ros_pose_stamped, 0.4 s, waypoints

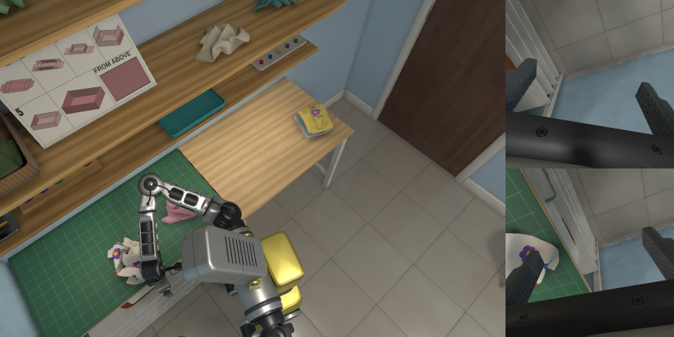R 370 -141 977, 5 -1 -100, -17 99 -1, 109. L 370 150 976, 5 0 -100, 26 97 1, 110. Base. Camera 104 241 2303, -17 -47 -86, -92 38 -3
right_pose: {position: {x: 0.3696, y: -0.1413, z: 0.9773}, orientation: {x: -0.086, y: 0.996, z: -0.005, w: 0.027}}
right_gripper: {position: 0.1089}
left_pose: {position: {x: 0.3700, y: 0.1502, z: 0.9759}, orientation: {x: 0.129, y: 0.991, z: 0.001, w: 0.027}}
left_gripper: {position: 0.1100}
base: {forward: 0.0000, left: 0.0000, turn_left: 0.000}

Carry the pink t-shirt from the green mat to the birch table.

right_pose: {position: {x: 0.3700, y: -0.1416, z: 0.9770}, orientation: {x: -0.086, y: 0.996, z: -0.005, w: 0.027}}
left_pose: {position: {x: 0.3703, y: 0.1493, z: 0.9757}, orientation: {x: 0.133, y: 0.991, z: 0.001, w: 0.027}}
base: {forward: 0.0147, left: -0.0020, turn_left: -0.222}
